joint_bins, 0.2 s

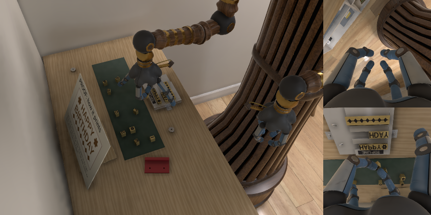R joints -27 1 15 107 0 -107 -28, 528 -149 891, 1 0 -100, 77 64 1, 7, tips 0 -13 163, 127 0 171, 0 13 164, -129 0 171. L joints -5 -50 1 137 1 -87 94, 177 241 874, 0 0 -100, -1 -100 0, 34, tips 0 27 179, 27 0 179, 0 -27 178, -27 0 179. Torso joints 558. Base. Camera 826 638 1844, -27 -57 -78, -91 42 0

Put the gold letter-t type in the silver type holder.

127 108 127 148 134 127 54 0 128 129 127 125 128 129 128 126 127 128 128 128 128 128 128 128 128 128 128 45 128 128 128 128 128 128 128 128 128 128 128 128 128 128 128 128
